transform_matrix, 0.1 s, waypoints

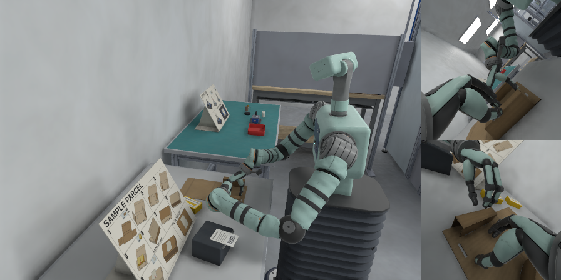R 419 54 16, -4 23 -97, 94 35 5, 49, tips 13 9 104, 18 71 105, 3 71 105. L 434 126 60, 0 -60 -80, 0 80 -60, 20, tips 13 -23 104, 18 -56 106, 4 -56 105. Base. Camera 263 1248 787, 21 -90 -38, -97 -23 2
right matrix: -0.347 0.937 -0.037 0.419 0.909 0.346 0.233 0.054 0.231 0.047 -0.972 0.016; gripper: 0.049; thumb: 0.013 0.009 0.104; index: 0.018 0.071 0.105; middle: 0.003 0.071 0.105
left matrix: -1.000 -0.003 0.002 0.434 -0.004 0.798 -0.603 0.126 0.001 -0.603 -0.798 0.060; gripper: 0.020; thumb: 0.013 -0.023 0.104; index: 0.018 -0.056 0.106; middle: 0.004 -0.056 0.105
base: 0.000 0.000 0.000

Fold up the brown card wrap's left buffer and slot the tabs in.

right matrix: -0.362 0.932 -0.030 0.419 0.904 0.359 0.233 0.052 0.228 0.057 -0.972 0.016; gripper: 0.054; thumb: 0.008 0.003 0.104; index: 0.018 0.070 0.105; middle: 0.003 0.070 0.105
left matrix: -0.999 -0.039 0.012 0.439 -0.038 0.805 -0.592 0.128 0.014 -0.592 -0.806 0.066; middle: 0.004 -0.056 0.106
